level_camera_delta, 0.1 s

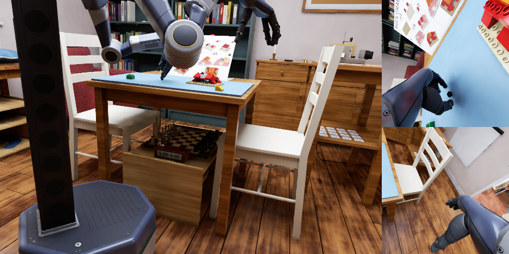R 199 -29 868, 0 100 0, 96 0 29, 96, tips 15 -12 123, 21 106 124, 4 106 125, -13 107 122, -28 104 102. L -136 157 1399, -42 90 7, -14 1 -99, 19, tips 15 -23 125, 15 -71 126, 6 -43 74, -10 -40 66, -21 -39 59. Base. Camera 912, 2 30 96, 100 -5 0

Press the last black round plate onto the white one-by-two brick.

R500500500 L496507501500500500501t500500500i500501500m500499500r500500500l500499499 B500500500
